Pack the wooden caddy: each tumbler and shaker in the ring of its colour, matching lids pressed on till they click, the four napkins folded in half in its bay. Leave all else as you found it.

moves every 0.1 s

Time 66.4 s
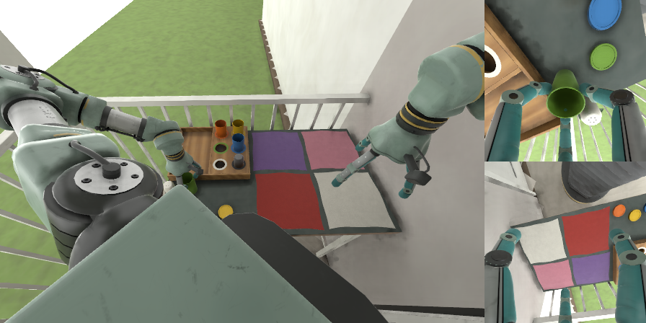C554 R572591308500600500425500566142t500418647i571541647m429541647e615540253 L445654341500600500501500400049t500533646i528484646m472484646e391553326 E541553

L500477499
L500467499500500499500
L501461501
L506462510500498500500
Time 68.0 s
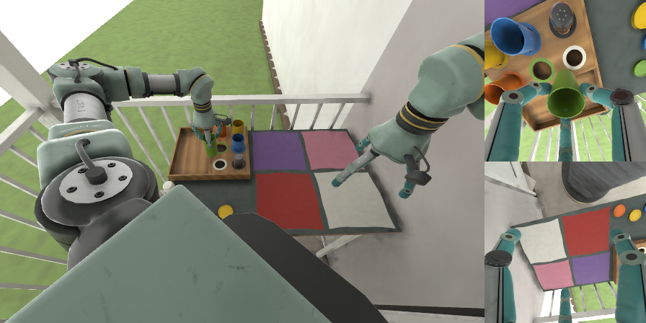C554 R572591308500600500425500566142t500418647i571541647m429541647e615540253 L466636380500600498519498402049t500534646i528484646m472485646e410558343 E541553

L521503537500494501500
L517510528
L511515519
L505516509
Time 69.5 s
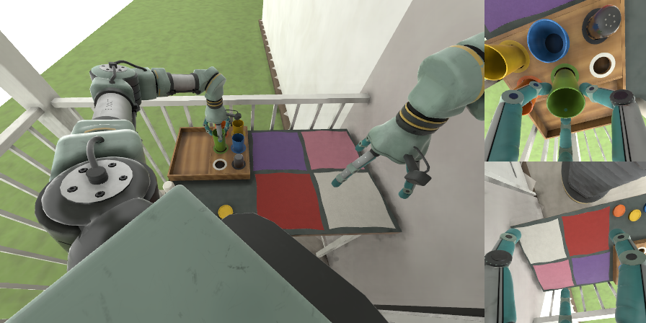C554 R572591308500600500425500566142t500418647i571541647m429541647e615540253 L473643393499600498524498403049t500534646i528484646m472485646e423563350 E541553

L500505499
L500506498
L500506498
L500506498
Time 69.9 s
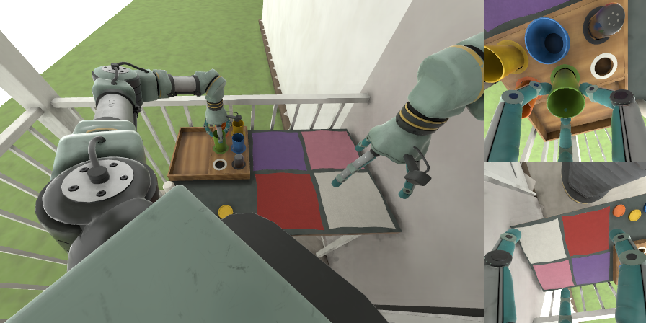C554 R572591308500600500425500566142t500418647i571541647m429541647e615540253 L473645393499600498524498403049t500534646i528484646m472485646e423564350 E541553

L500506499
L500506499
L500506499
L500506499
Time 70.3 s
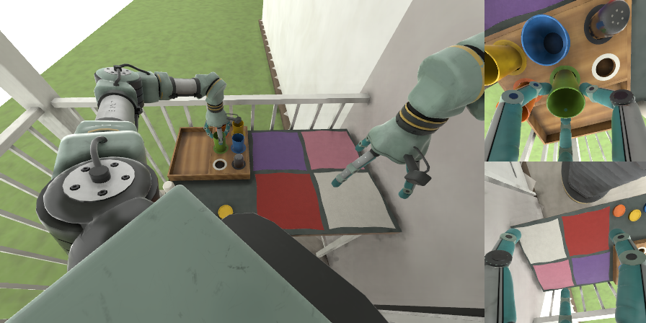C554 R572591308500600500425500566142t500418647i571541647m429541647e615540253 L473648393499600498524498403049t500534646i528484646m472485646e424565350 E541553

L500506499
L500506499
L500506498
L501506498
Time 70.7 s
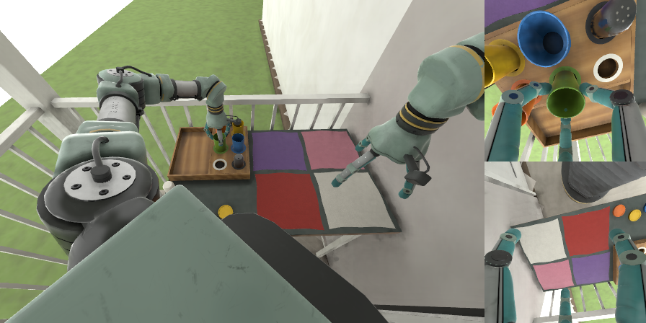C554 R572591308500600500425500566142t500418647i571541647m429541647e615540253 L473650393499600498524498403049t500534646i528484646m472485646e424566350 E541553

L501506499
L500506499
L500505499
hold
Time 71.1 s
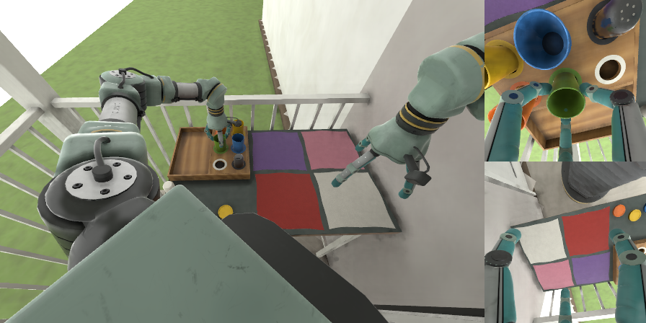C554 R572591308500600500425500566142t500418647i571541647m429541647e615540253 L473652393499600498524498403049t500534646i528484646m472485646e425567350 E541553

L500499499
hold
hold
hold
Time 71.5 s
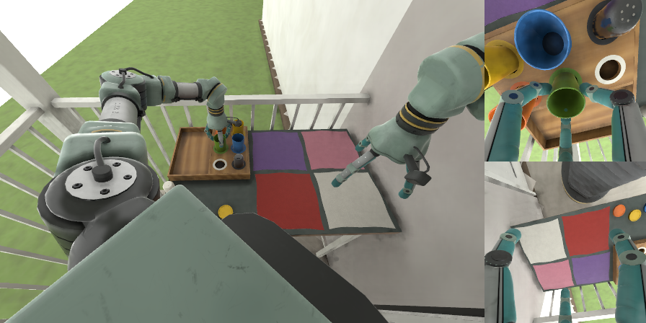C554 R572591308500600500425500566142t500418647i571541647m429541647e615540253 L473652393499600498524498403049t500534646i528484646m472485646e425567350 E541553

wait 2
Lt500493498i492504498m509505497
Lt500499500i499500500m501501500
Lt500501500i501499500m499499500
Lt500503500i502499500m498499500
Lt500504500i503499500m497499500
Lt500507500i507496500m493496500
L500500498m493496500
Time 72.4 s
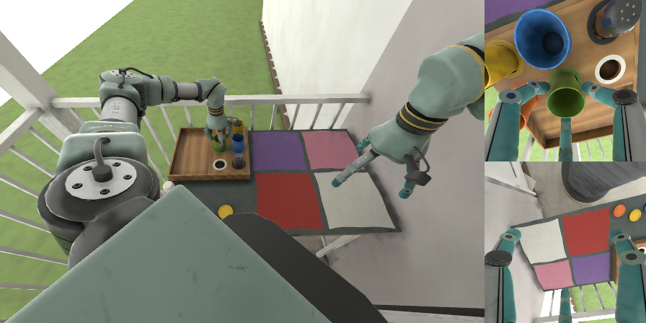C554 R572591308500600500425500566142t500418647i571541647m429541647e615540253 L473652393499600498524498403059t500539646i532482646m468483646e425567350 E541553

Lm495496500
hold
hold
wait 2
L500496499i499500500m501500500
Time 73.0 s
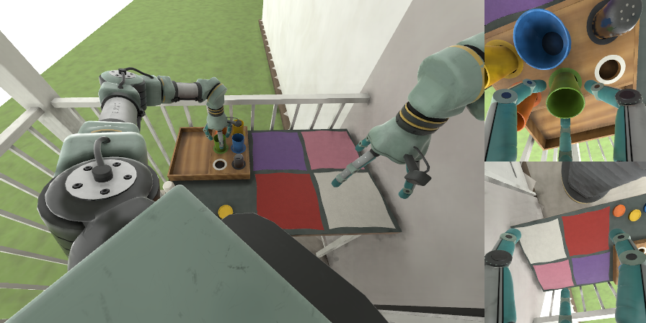C554 R572591308500600500425500566142t500418647i571541647m429541647e615540253 L473652393499600498524498403069t500542646i537479646m463479646e425567350 E541553

L500491499t500496500i494503500m506503499
L500483499t500497500i498501500m503501500
L498476497t500496500i496502500m505503500
L492474489t500491499i490506498m511506498
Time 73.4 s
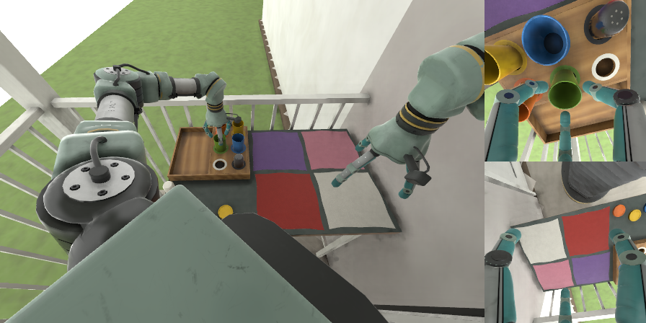C554 R572591308500600500425500566142t500418647i571541647m429541647e615540252 L473646392499600498524498403060t500539646i533481646m467481646e424565350 E541553

L483477478t500500501i500500501m500500501
L475486468501499500500m497498501
L469494461
L467499458t500502500i503498500
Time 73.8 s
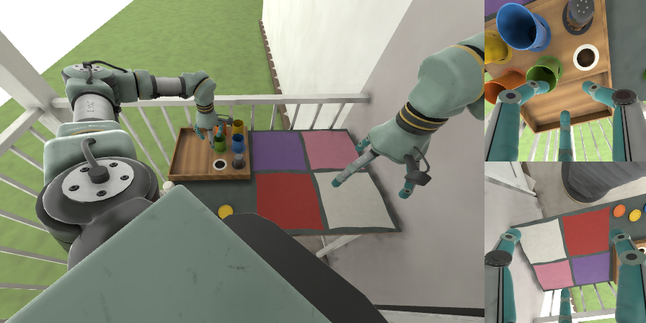C554 R572591308500600500425500566142t500418647i571541647m429541647e615540253 L464641382499600499524499403061t500539647i533481647m467481647e412560344 E541553

L466501457500499499500
L466501457
L466502457500499500500
L466501457
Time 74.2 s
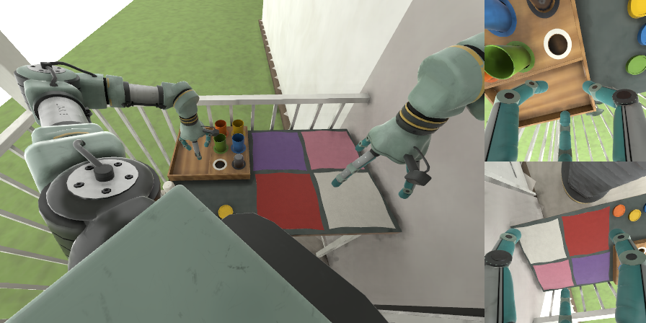C554 R572591308500600500425500566142t500418647i571541647m429541647e615540253 L452642367500600500525500403062t500539647i534480647m466480647e399556334 E541553

L466501457500499500500
L466501457
L466502457
L466502457500499500500e475483466
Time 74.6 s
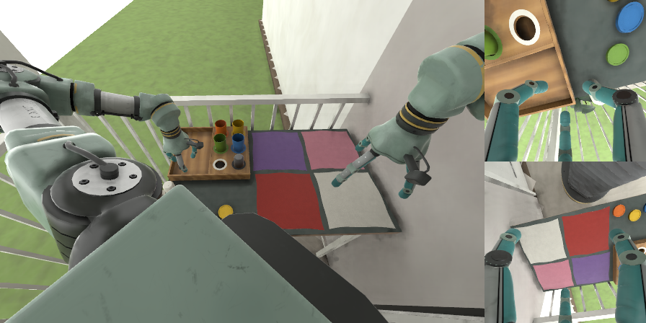C554 R572591308500600500425500566142t500418647i571541647m429541647e615540253 L441642353500600500526500403062t500539647i534480647m466480647e389550323 E541553

L466502457e476485464
L468503458
L470506461501499500500
L477514470
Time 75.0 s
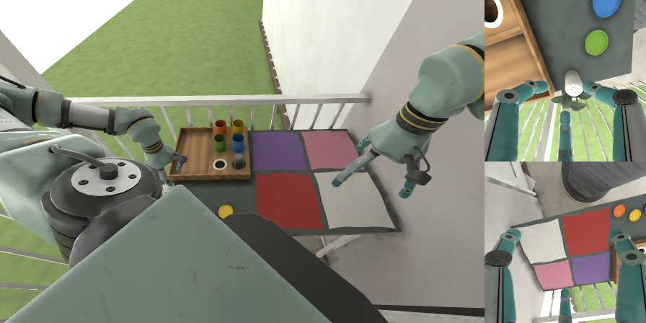C554 R572591308500600500425500566142t500418647i571541647m429541647e615540253 L430644339500600501527501404062t500539647i534480647m466480647e382544311 E541553

L485519481
L493519491
L498515496
hold
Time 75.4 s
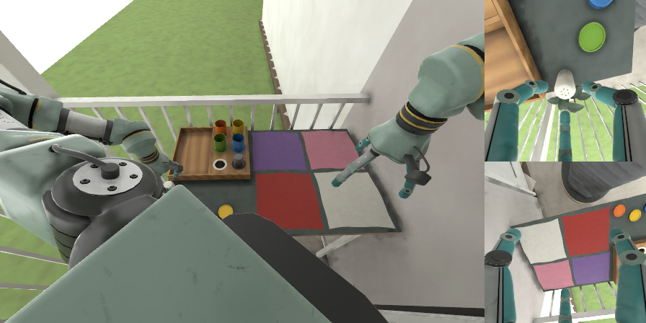C554 R573591308500600500425500566142t500418647i571541647m429541647e615540253 L427650336500600501528501404062t500539647i534480647m466480647e381544310 E541553

hold
hold
L500500499
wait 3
L500501499
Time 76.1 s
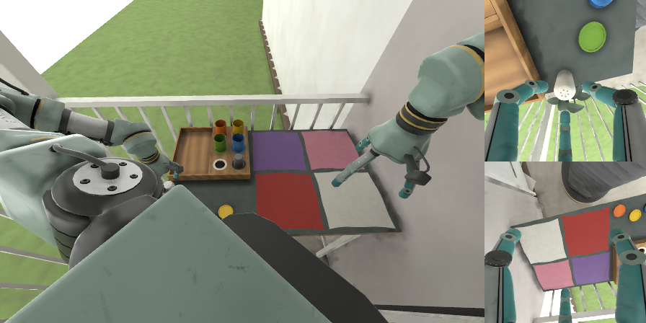C554 R572591308500600500425500566142t500418647i571541647m429541647e615540253 L427651336500600501528501404062t500539647i534480647m466480647e381544311 E541553

L500504499
L500508499
L500511499
L500514499500501500500
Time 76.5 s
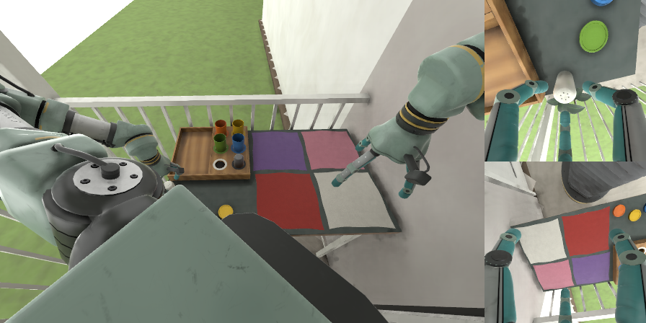C554 R572591308500600500425500566142t500418647i571541647m429541647e615540253 L427653336500600501528501404062t500539647i534480647m466480647e382545313 E541553

L500516499
L500516499
L500514499
L500511499
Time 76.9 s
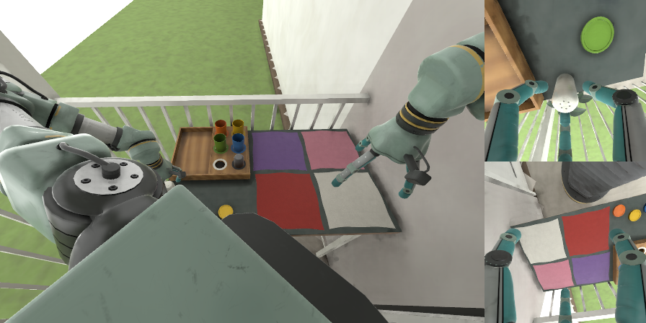C554 R572591308500600500425500566142t500418647i571541647m429541647e615540253 L427659336500600500527500404062t500539647i534480647m466480647e384548316 E541553

L500507499
L500504499
hold
hold
hold
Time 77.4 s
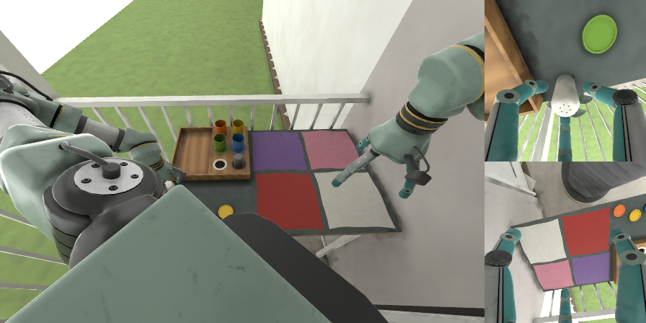C554 R572591308500600500425500566142t500418647i571541647m429541647e615540253 L427660336500600500527500404062t500539647i534480647m466480647e385549317 E541553

Lt500496500i496502500m504503500
Lt500495500m505503500
Lt500495500i496502500
Lt500495500i496503500m505503500
Lt500495500i496503500m505503500
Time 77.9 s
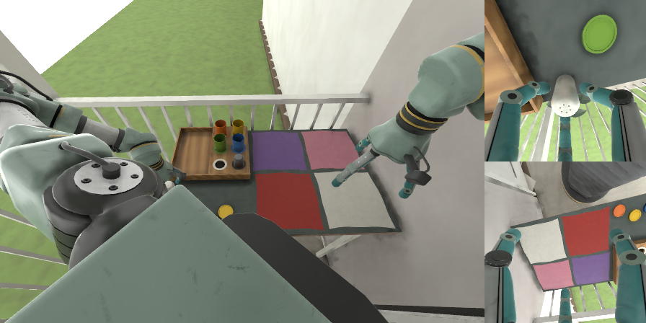C554 R572591308500600500425500566142t500418647i571541647m429541647e615540253 L427660336500600500527500404051t500534647i530483646m471484647e385549317 E541553

Lt500495500i496502500m505503500
Lt500495500i496502500m505503500
Lt500495500i496502500m501500500
Lt500495500i496502500
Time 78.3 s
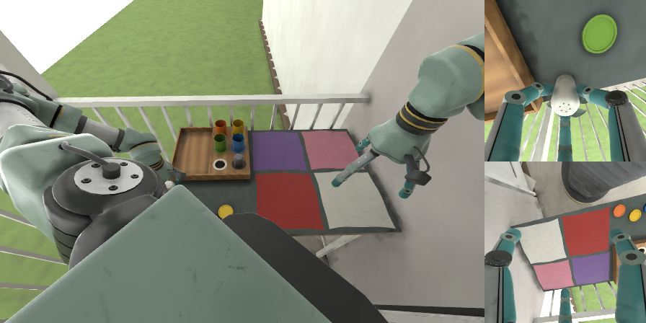C554 R572591308500600500425500566142t500418647i571541647m429541647e615540253 L427660336500600500527500404041t500528647i525486646m476486647e385549317 E541553

Lt500499500i496502500
Lt500498499i498502499m505503498
Lt500493497i492505496m512507495
Lt500489496i489507495m515509494
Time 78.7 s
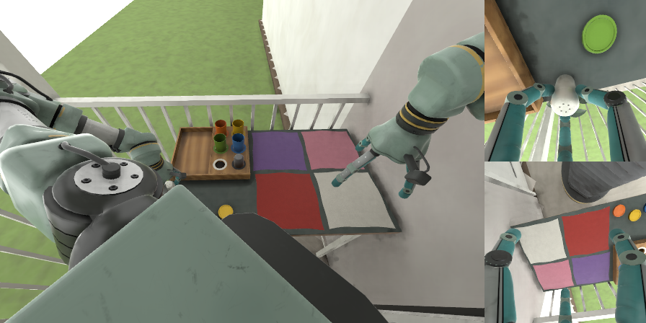C554 R572591308500600500425500566142t500418647i571541647m429541647e615540253 L427660336500600500527500404038t500527647i524486646m476486647e385549317 E541553

Lm512508495
hold
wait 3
L500496499
L500492499
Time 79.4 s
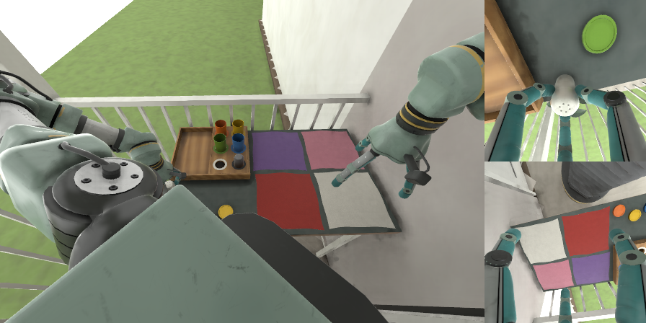C554 R572591308500600500425500566142t500418647i571541647m429541647e615540253 L427660336500600501527501404037t500526646i523487646m477487646e385549317 E541553

L500483498e493495488
L501475499499500500500
L504466501
L509462504t500489496i487507495m513508495
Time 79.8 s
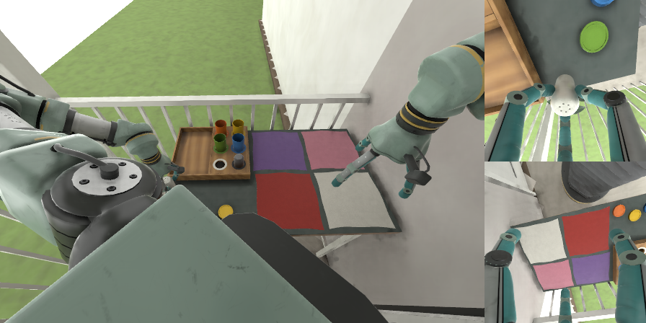C554 R572591308500600500425500566142t500418647i571541647m429541647e615540253 L427652337500600500527500404037t500526646i523487646m477487646e382546313 E541553

L519467511t500488495i486508494m514509494
L529476518t500486495i484509493m516510493
L537487523500500499500
L540494526
